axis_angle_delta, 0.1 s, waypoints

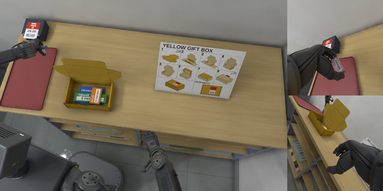R 343 -308 138, 15 15 -98, 69 69 21, 44, tips 12 11 104, 17 67 106, 3 68 106, -11 68 102, -24 69 91. L 593 428 115, 13 -7 -99, -70 -71 -4, 50, tips 13 -5 104, 18 -68 105, 4 -68 105, -10 -62 102, -23 -63 92. Base. Camera 147 -372 1303, 33 14 -93, 40 -92 0

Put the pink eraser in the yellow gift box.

right position: 0.0 0.0 0.0; rotation: -0.96 0.05 0.27 0.4; gripper: 4.4; thumb: 0.0 0.1 0.0; index: 0.0 0.1 0.0; ring: 0.0 -0.1 0.0
left position: -1.9 -0.8 0.0; gripper: 3.5; thumb: 0.1 -1.3 -0.1; index: 0.0 0.7 -0.1; middle: 0.0 0.4 0.0; ring: 0.0 0.0 0.0; little: 0.0 -0.1 0.0
base: 0.0 0.0 0.0
